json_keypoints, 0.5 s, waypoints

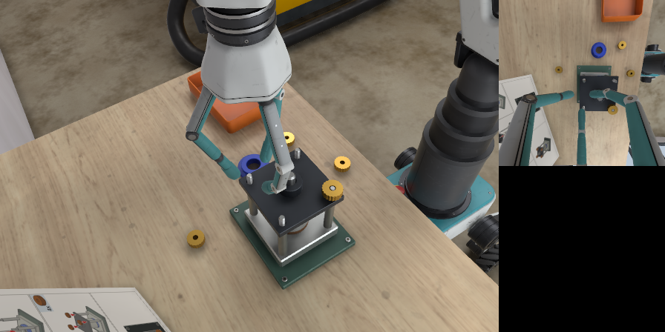R 609 87 176, 1 0 -100, -88 48 0, 38, tips 0 -25 200, 22 12 199, -23 13 199. Camera 750 373 594, -26 -56 -79, -86 51 -8
{"arm": {"points": [608.3, 86.2, 295.9, 634.6, 72.6, 176.1, 583.7, 100.6, 175.8], "thumb": [0.0, -25.4, 199.6], "index": [21.9, 12.3, 199.4], "middle": [-22.6, 12.6, 199.2]}}

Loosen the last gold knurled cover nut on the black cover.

{"arm": {"points": [524.8, 133.6, 273.7, 528.0, 104.9, 153.7, 520.7, 162.6, 153.8], "thumb": [0.0, -25.2, 199.5], "index": [22.0, 12.4, 199.3], "middle": [-22.8, 12.6, 199.1]}}
